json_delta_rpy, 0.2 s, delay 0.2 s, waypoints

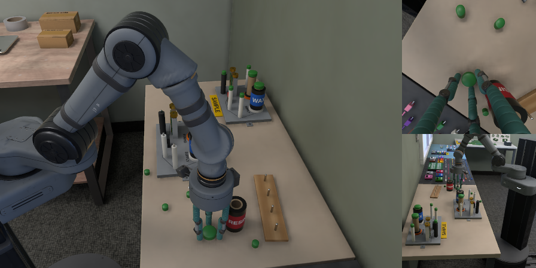R 347 -380 17, 0 0 -100, 63 78 0, 43. Base. Camera 11 -723 718, 52 58 -62, 75 -66 0

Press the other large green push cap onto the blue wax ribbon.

{"arm": {"position": {"x": -0.2, "y": -0.1, "z": 0.2}, "rotation": {"roll": -0.2, "pitch": -0.5, "yaw": 0.0}, "grip": 0.20}, "base": {"forward": -0.5, "left": 0.4, "turn_left": 0.0}}
